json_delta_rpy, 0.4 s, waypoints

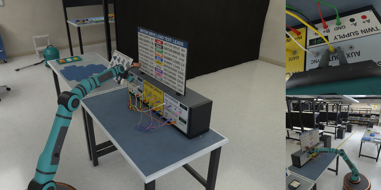R 1057 263 189, 70 -10 -71, 13 99 0, 26. Camera -125 -1305 1070, 56 69 -46, 77 -64 -2

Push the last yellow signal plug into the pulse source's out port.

{"arm": {"position": {"x": -18.8, "y": 2.0, "z": 17.1}, "rotation": {"roll": 0.1, "pitch": -0.5, "yaw": 0.1}}}
